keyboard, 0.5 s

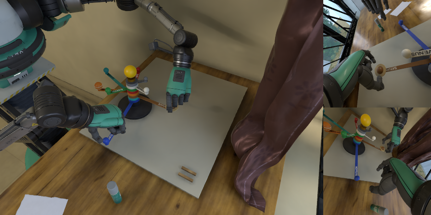R -145 487 350, 0 100 0, 76 0 65, 37, tips 15 11 124, 15 82 125, 6 44 75, -10 40 66, -21 39 60. L 38 533 503, 0 100 1, 21 -1 98, 29, tips 16 -16 108, 17 -77 108, 6 -44 65, -10 -41 58, -22 -41 52. Base. Camera 641, 0 74 68, 100 0 0

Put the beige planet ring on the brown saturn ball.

R> x1 L> d28 r31 s63 q10 z7 thumb -1 2 2 index -1 -3 3 middle 0 0 5 ring 0 0 3 little 1 1 5
